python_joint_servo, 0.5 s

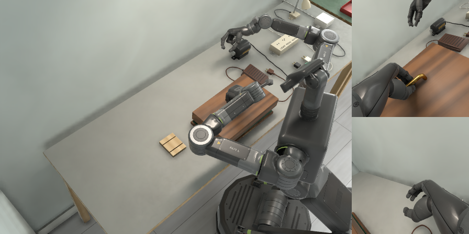R joints 105 95 -91 101 120 -46 23, 483 -419 182, 15 70 -70, 98 -21 0, 25, tips 15 27 124, 24 67 126, 7 66 125, -10 40 66, -21 39 59. L joints 96 2 -81 120 56 -89 84, 331 -150 128, -6 -10 -99, -84 54 0, 0, tips 16 -42 123, 22 -53 125, 5 -49 122, -12 -47 121, -28 -52 109. Torso joints 191. Base. Camera 191 958 1406, 23 -56 -80, -91 -41 3
right.servo_j([1.828, 1.652, -1.584, 1.754, 2.091, -0.806, 0.402])
right.gripper.move(0.025)
right.move_thumb(0.015, 0.027, 0.124)
right.move_index(0.024, 0.067, 0.126)
right.move_middle(0.007, 0.066, 0.125)
right.move_ring(-0.010, 0.040, 0.066)
right.move_little(-0.021, 0.039, 0.059)
left.servo_j([1.669, 0.040, -1.407, 2.088, 0.970, -1.547, 1.470])
left.gripper.move(0.000)
left.move_thumb(0.016, -0.042, 0.123)
left.move_index(0.022, -0.053, 0.125)
left.move_middle(0.005, -0.049, 0.122)
left.move_ring(-0.012, -0.047, 0.121)
left.move_little(-0.028, -0.052, 0.109)
torso.move(0.191)
base.move(0.000, 0.000, 0.000)

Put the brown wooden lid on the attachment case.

right.move_thumb(0.016, 0.027, 0.124)
right.move_index(0.024, 0.066, 0.126)
right.move_ring(-0.010, 0.040, 0.065)
right.move_little(-0.021, 0.039, 0.060)
left.servo_j([1.666, 0.037, -1.414, 2.044, 0.993, -1.533, 1.421])
left.move_thumb(0.014, -0.071, 0.108)
left.move_index(0.018, -0.029, 0.113)
left.move_middle(0.005, -0.046, 0.121)
left.move_ring(-0.012, -0.046, 0.120)
left.move_little(-0.026, -0.048, 0.108)
